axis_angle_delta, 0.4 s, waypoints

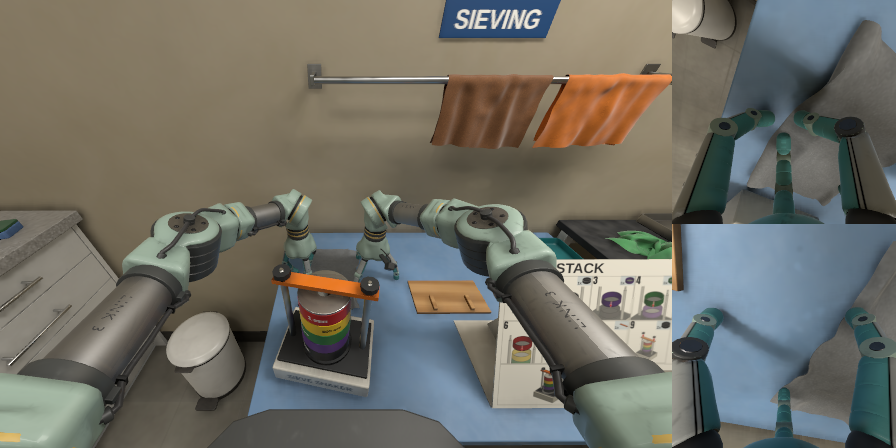R 637 -105 813, 0 0 -100, 16 99 0, 142, tips 0 -81 147, 70 40 146, -70 41 147. L 645 104 813, 1 -1 -100, 85 -53 1, 24, tips 0 21 145, 18 -10 145, -16 -9 145. Base. Head 0 36. Camera 114 0 1385, 81 0 -59, 0 -100 0

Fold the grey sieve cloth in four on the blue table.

right position: 0.1 0.7 -0.3; rotation: -0.16 0.03 0.99 2.1; thumb: 0.0 0.1 0.0; index: -0.1 0.0 0.0; middle: 0.0 0.0 0.0
left position: -0.1 0.0 -0.4; rotation: 0.36 0.91 -0.22 0.3; gripper: 2.9; thumb: 0.0 0.2 0.1; index: 0.1 0.0 0.0; middle: -0.2 -0.1 0.1
base: 0.0 0.0 0.0
head: 0.0 -0.1
